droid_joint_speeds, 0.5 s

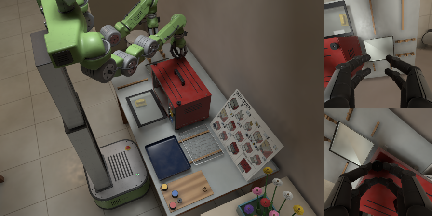R joints -33 58 14 19 143 112 -126, 602 144 266, 0 0 -100, 55 -83 1, 19, tips 19 -18 146, 18 17 146, -18 7 142, -18 -6 142. L joints 14 -11 87 41 109 161 -5, 499 306 338, 0 0 -100, 17 99 0, 34, tips 19 25 146, 18 -25 147, -18 -25 146, -18 25 146. Torso joints 833. Base. Camera 30 -1133 1442, 21 60 -77, 93 -37 -5

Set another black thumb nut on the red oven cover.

[0.00, 0.05, -0.08, -0.01, 0.03, -0.06, 0.03, 0.97, 0.000, 0.000, 0.000, 0.000, 0.000, 0.000, 0.000, 0.000, 0.000, 0.000, 0.000, 0.000, 0.00, 0.01, -0.01, 0.00, 0.00, 0.00, 0.00, 0.73, 0.000, 0.000, 0.000, 0.000, 0.000, 0.000, 0.000, 0.000, 0.000, 0.000, 0.000, 0.000, 0.000, 0.000, 0.000, 0.000]
